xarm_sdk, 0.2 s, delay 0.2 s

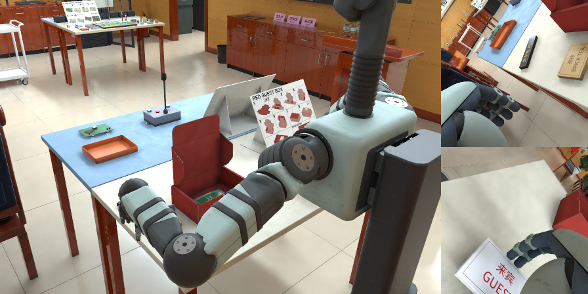R 425 -356 819, -1 1 -100, -5 100 1, 52, tips 12 6 104, 20 71 105, 5 71 105, -9 34 54. L 410 418 948, 9 -2 -100, -96 25 -10, 60, tips 12 -3 105, 17 -75 106, 3 -75 105, -11 -76 102. Base. Camera -381 788 1629, 68 -58 -45, -64 -77 2
right.set_servo_cartesian([425.0, -356.2, 818.5, 179.7, -0.3, -177.1])
right.set_gripper_position(553)
right.move_thumb(12.4, 5.9, 104.2)
right.move_index(20.0, 70.7, 105.5)
right.move_middle(5.3, 71.2, 104.9)
right.move_ring(-8.7, 33.8, 53.7)
left.set_servo_cartesian([410.5, 418.4, 948.4, -174.5, 0.4, -104.6])
left.set_gripper_position(633)
left.move_thumb(12.4, -2.7, 104.6)
left.move_index(17.3, -75.3, 105.7)
left.move_middle(3.5, -75.3, 105.1)
left.move_ring(-10.9, -76.1, 102.3)
base.move(0.0, 0.0, 0.0)

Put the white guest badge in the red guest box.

right.set_servo_cartesian([430.9, -348.7, 885.4, 179.7, -0.3, -178.7])
right.set_gripper_position(401)
right.move_thumb(12.5, 9.0, 104.2)
right.move_index(20.0, 69.1, 105.1)
right.move_middle(5.3, 69.9, 104.9)
right.move_ring(-8.7, 33.8, 53.6)
left.set_servo_cartesian([410.1, 418.5, 948.5, -174.5, 0.3, -104.6])
left.set_gripper_position(635)
left.move_thumb(12.5, -2.5, 104.5)
left.move_index(17.2, -74.6, 105.7)
left.move_middle(3.2, -74.5, 105.6)
left.move_ring(-11.0, -76.3, 102.3)
base.move(0.1, -0.1, 0.0)
